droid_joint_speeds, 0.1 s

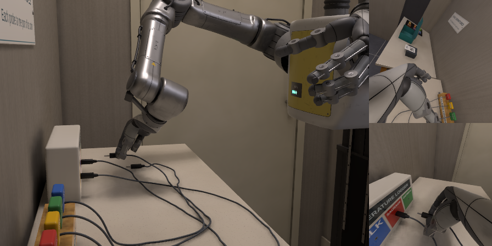R joints 109 20 -119 88 -97 83 10, 629 -74 921, 52 -1 -85, -3 -100 -1, 1, tips 18 38 122, 19 62 123, 7 49 67, -11 47 60. L joints -44 85 74 144 -117 84 -19, 411 452 1185, 91 -19 -36, -4 -93 38, 104, tips 9 10 133, 25 -112 135, 7 -113 135, -11 -113 131. Torso joints 707. Camera 715 985 1206, -24 -95 -18, -97 24 0

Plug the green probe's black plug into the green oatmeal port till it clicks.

[-0.11, 0.21, -0.11, -0.14, -0.16, -0.17, -0.24, 1.00, 0.000, 0.000, 0.000, 0.000, 0.000, 0.000, 0.000, 0.000, 0.000, 0.000, 0.000, 0.000, 0.00, 0.00, -0.01, -0.01, 0.00, -0.01, 0.00, 0.00, 0.000, 0.000, 0.000, 0.000, 0.000, 0.000, 0.000, 0.000, 0.000, 0.000, 0.000, 0.000, 0.000]
